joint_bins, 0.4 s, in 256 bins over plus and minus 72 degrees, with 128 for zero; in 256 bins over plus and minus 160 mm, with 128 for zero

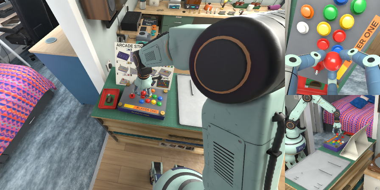R joints -32 25 99 -5 50 -135, 421 264 133, 0 0 -100, -99 17 0, 28, tips 0 -21 146, 19 11 146, -20 11 146. Torso joints 284. Base. Camera 43 219 673, 56 7 -83, 13 -99 0

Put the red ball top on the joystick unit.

119 138 107 128 139 84 25 128 128 128 128 128 128 128 128 128 128 128 128 128
